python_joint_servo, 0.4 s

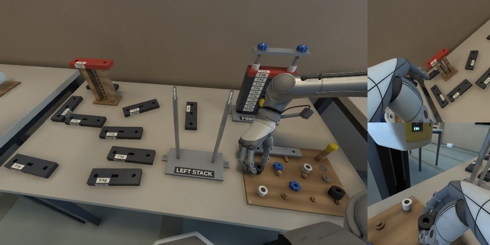R joints 67 88 -78 131 136 -69 -51, 322 -292 38, -49 -10 -87, -20 98 0, 30, tips 15 28 134, 25 74 135, 7 74 135, -11 43 72. L joints 72 101 -35 112 111 -78 13, 532 420 374, 0 0 -100, -91 42 0, 104, tips 9 10 133, 25 -112 135, 7 -113 135, -11 -113 131. Torso joints 561. Base. Head -11 47. Camera 132 -15 499, 67 -13 -73, -19 -98 0
right.servo_j([1.162, 1.544, -1.354, 2.288, 2.372, -1.210, -0.884])
right.gripper.move(0.030)
right.move_thumb(0.015, 0.028, 0.134)
right.move_index(0.025, 0.074, 0.135)
right.move_middle(0.007, 0.074, 0.135)
right.move_ring(-0.011, 0.043, 0.072)
left.servo_j([1.250, 1.765, -0.616, 1.961, 1.934, -1.358, 0.235])
left.gripper.move(0.104)
left.move_thumb(0.009, 0.010, 0.133)
left.move_index(0.025, -0.112, 0.135)
left.move_middle(0.007, -0.113, 0.135)
left.move_ring(-0.011, -0.113, 0.131)
torso.move(0.561)
base.move(0.000, 0.000, 0.000)
head.move(-0.192, 0.822)

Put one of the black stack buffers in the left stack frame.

right.gripper.move(0.013)
right.move_thumb(0.015, 0.036, 0.133)
right.move_index(0.025, 0.070, 0.135)
right.move_middle(0.007, 0.070, 0.134)
right.move_ring(-0.011, 0.043, 0.070)
